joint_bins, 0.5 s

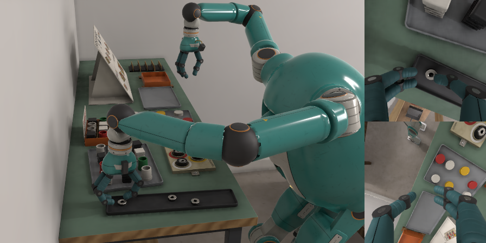R joints 98 126 -58 124 119 -94 -1, 325 -424 173, 1 1 -100, 89 46 2, 35, tips 0 -27 146, 12 25 146, -12 25 146. L joints 105 49 -70 68 -96 89 -120, 645 184 17, 8 3 -100, -95 -31 -9, 29, tips 0 24 130, 12 -22 131, -12 -22 131. Torso joints 398. Base. Camera 665 1118 651, -18 -90 -40, -98 19 2

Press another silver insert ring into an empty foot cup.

128 128 128 128 128 128 128 71 128 128 128 128 128 128 128 128 128 127 127 129 128 133 132 128 57 128 128 128 128 128 128 128 128 128 128 128 128 128
